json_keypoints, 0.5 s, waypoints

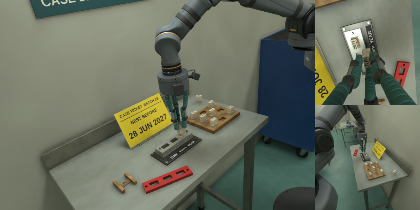R 633 176 104, -2 -1 -100, -98 19 2, 18. Base. Camera 539 874 529, 21 -88 -43, -98 -16 -15
{"arm": {"points": [635.5, 177.3, 223.9, 652.0, 172.4, 103.6, 614.6, 179.8, 104.2]}, "base": [0.0, 0.0, 0.000]}

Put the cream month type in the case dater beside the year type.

{"arm": {"points": [665.3, 173.8, 196.4, 679.2, 170.6, 76.3, 650.4, 175.8, 76.4]}, "base": [0.0, -0.2, 0.000]}
